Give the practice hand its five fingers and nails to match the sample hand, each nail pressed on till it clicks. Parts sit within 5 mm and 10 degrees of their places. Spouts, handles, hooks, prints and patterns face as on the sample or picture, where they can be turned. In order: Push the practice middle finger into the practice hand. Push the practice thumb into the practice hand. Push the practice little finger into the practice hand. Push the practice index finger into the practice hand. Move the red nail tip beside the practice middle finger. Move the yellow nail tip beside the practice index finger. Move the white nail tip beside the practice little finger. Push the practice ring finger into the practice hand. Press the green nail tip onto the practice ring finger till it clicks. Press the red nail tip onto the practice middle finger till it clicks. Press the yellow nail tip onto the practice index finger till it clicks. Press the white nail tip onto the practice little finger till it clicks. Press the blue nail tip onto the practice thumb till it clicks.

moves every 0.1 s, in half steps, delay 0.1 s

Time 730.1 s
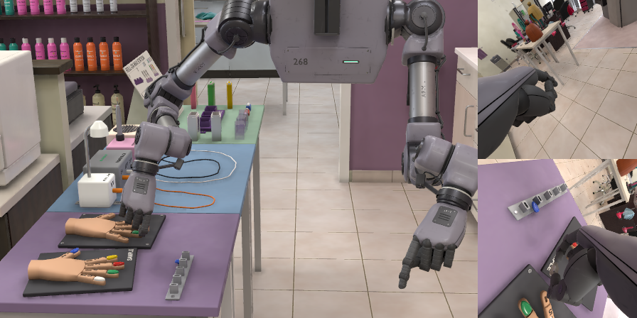C518 R438669652469594515498516401010t516528608i522562610m505544564r488542558l472539552e456616750 L580653552488599498557509582000t527417588i526390621m505459564r489463559l473463555e604631648

R522502491475510508500
R507504496489504504500
R501502497496502501500
hold
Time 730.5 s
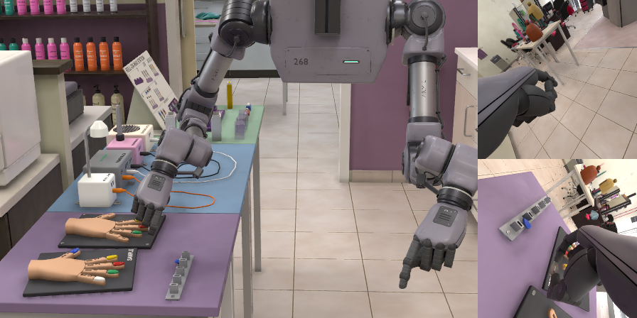C518 R442669649465594502491499400010t516528608i522562610m505544564r488542558l472539552e466621753 L580653552488599498557509582000t527417588i526390621m505459564r489463559l473463555e604631648

hold
hold
hold
B498504496
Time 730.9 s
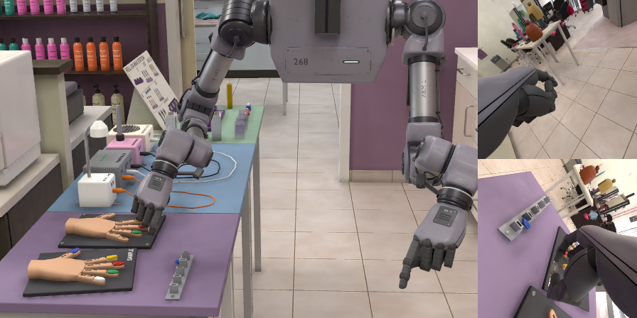C518 R442669649465594502491499400010t516528608i522562610m505544564r488542558l472539552e467621753 L580653552488599498557509582000t527417588i526390621m505459564r489463559l473463555e604631648

B494514484
B489529467
R508504504 B485542453
B483549445
